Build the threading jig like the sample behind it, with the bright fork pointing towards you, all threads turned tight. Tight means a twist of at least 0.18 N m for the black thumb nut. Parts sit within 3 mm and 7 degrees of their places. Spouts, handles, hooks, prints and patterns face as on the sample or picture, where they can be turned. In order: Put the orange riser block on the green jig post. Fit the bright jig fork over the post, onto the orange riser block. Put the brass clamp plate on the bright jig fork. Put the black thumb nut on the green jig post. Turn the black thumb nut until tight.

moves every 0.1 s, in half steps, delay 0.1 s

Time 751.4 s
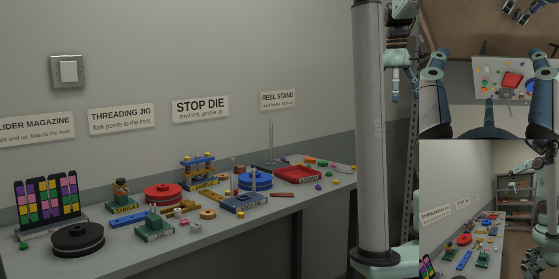C511 R646529538501600500401501487142t500418647i571541647m429541647e624461454

hold
B501500504
B503500513
B505499525
B507499538
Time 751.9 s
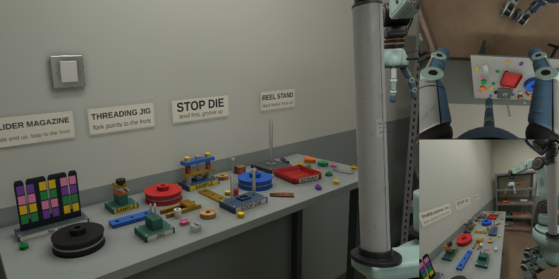C511 R643529539501600500401501485142t500418647i571541647m429541647e624461454

B509499549
B512498558
B513498565
B514498571
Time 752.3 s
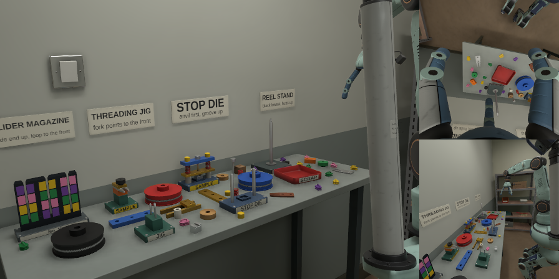C511 R627529546501600500405501469142t500418647i571541647m429541647e622461458

B515498574
B515499576
B514499574
B514499570
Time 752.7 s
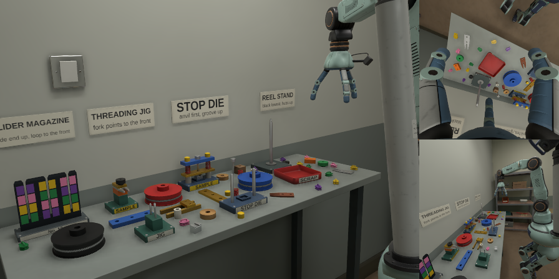C511 R602529551501600500414501448142t500418647i571541647m429541647e617461464

B513498564
B511498557
B509499546
B507499535
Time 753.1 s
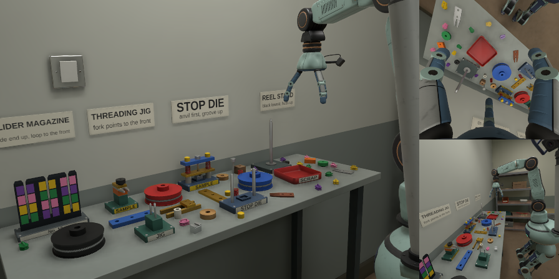C511 R581529550501600500426501433142t500418647i571541647m429541647e612461468

B504499523
B502500511
hold
hold
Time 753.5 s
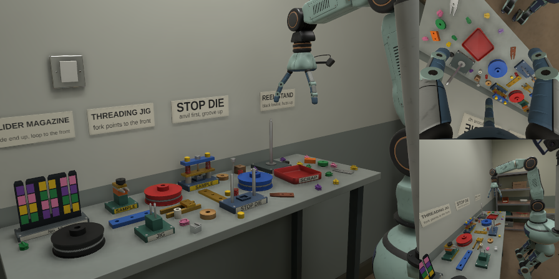C511 R575529549501600500430501429142t500418647i571541647m429541647e609461469

hold
hold
hold
hold
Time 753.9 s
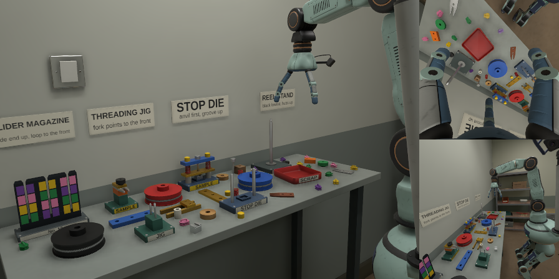C511 R575529549500600500430501429142t500418647i571541647m429541647e609461469

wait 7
R503504505t500509500i492495500m508495500
R505510511t500512500i490494500m510494500
R506516517500502500500t500511500i491495500m509495500
R507520522t500508499i491495499m509495499
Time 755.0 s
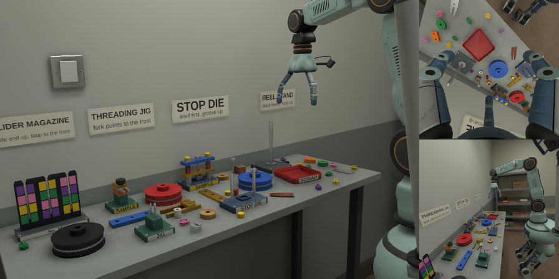C511 R576530551500600500430501429127t500428647i562536647m438536647e609461470

R510526527500502500500t500506500i491495500m509495500
R513532535500502500500t500505500i491495500m509495500
R515538542500502500500t500506500i490494500m510494500
R520544549500504500500t500507500i490494500m510494500
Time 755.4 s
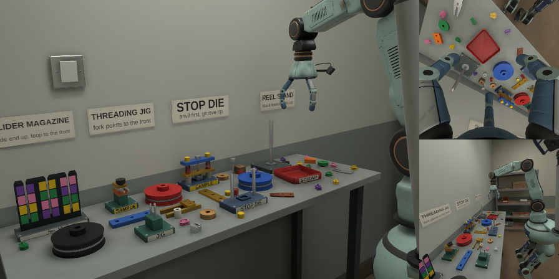C511 R578537557500600500428500430106t500436647i552530647m448530647e608462475

R522548553t500508500i490494500m510494500
R521546551502504499500t500508500i490494498m510494498
R520546549t500508500i490494494m510494494
R521548551500504500500t500508500i490494490m510494490
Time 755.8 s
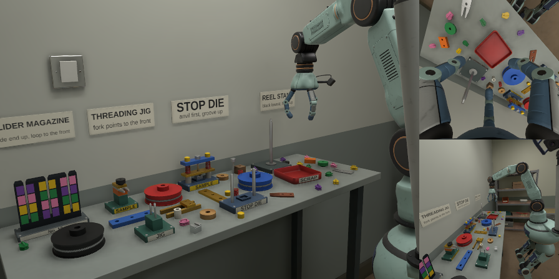C511 R583547569501600500426500432080t500446647i539522646m461522646e606466485

R519548552t500508500i491495488m509495488
R520548554503504501500t500512493i496498494m504498494
R519546552503504501500t500512490i497499496m503499496
R520546549t500511488
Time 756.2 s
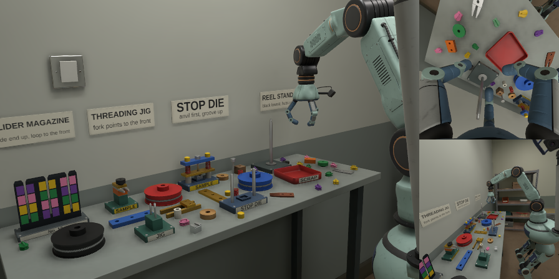C511 R587556579500600500425500434057t500457645i529516634m471516634e605472497

R521548551500504500500t500509496i495497497m505497497
R521548551t500510500i487492492m513492492
R521548551502504499500t500498503i501500500m499500500
R519548552t500498496
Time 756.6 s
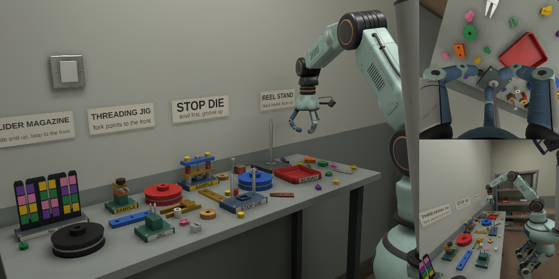C511 R592568592500600499423500436034t500472637i520512629m480512629e605479508

R518546550501504502500t500497496
R518544548
R519544545502502499500
R516544544502502499500t500500499
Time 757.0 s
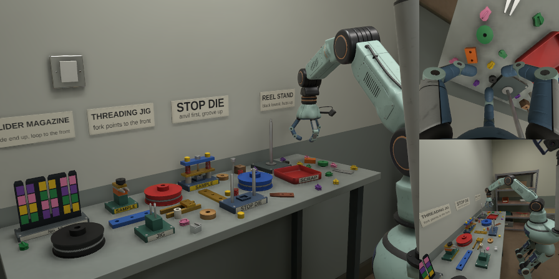C511 R596578602500600499422499438047t500468633i527515633m473515633e606489519

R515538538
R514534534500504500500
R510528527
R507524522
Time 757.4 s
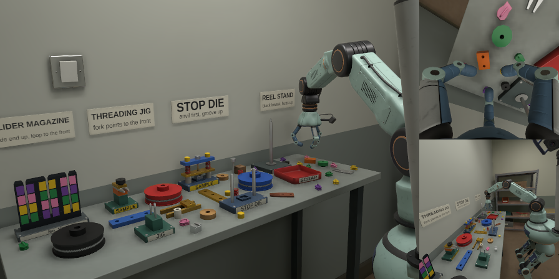C511 R599587611500600499420500440047t500468632i527516633m473516633e607499527

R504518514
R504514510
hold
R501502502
